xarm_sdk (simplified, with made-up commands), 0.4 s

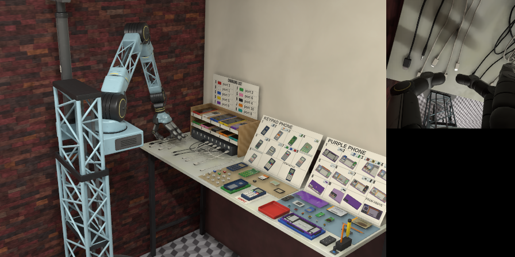R 581 339 59, 8 -17 -98, 46 -87 19, 21, tips 0 -23 158, 30 119 162, 0 21 160, -30 125 157. Camera -784 -1840 1063, 55 76 -34, 81 -58 1
arm.set_servo_cartesian([581.4, 339.0, 58.7, 169.0, 0.5, 27.7])
arm.set_gripper_position(116)
arm.move_thumb(0.0, -23.2, 157.6)
arm.move_index(30.3, 118.7, 162.2)
arm.move_middle(0.0, 20.9, 159.7)
arm.move_ring(-30.3, 124.5, 156.9)

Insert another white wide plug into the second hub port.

arm.set_servo_cartesian([566.5, 335.5, 37.7, 175.7, 9.3, 11.9])
arm.set_gripper_position(119)
arm.move_thumb(0.0, -23.1, 157.6)
arm.move_index(30.3, 124.3, 156.6)
arm.move_middle(0.0, 21.0, 159.7)
